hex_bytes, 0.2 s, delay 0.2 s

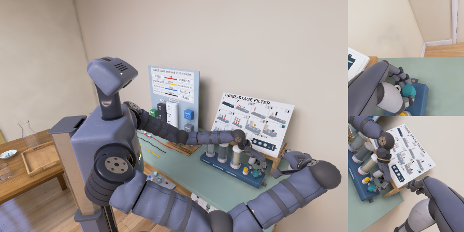R 426 482 516, 25 91 34, 12 -38 92, 96, tips 15 -12 123, 21 106 124, 4 106 125, -13 107 122, -28 104 102. L 412 662 710, -2 99 -16, -100 -1 9, 20, tips 15 -30 124, 24 -65 125, 5 -65 125, -10 -43 56, -22 -42 51. Base. Camera 742, -1 41 91, 100 3 0

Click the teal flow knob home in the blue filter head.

8008008008008008000008008008008008008008008008008008008008008008007FF81D8487F382B7FEF30800800800800800800800800800800800800800800800800800800
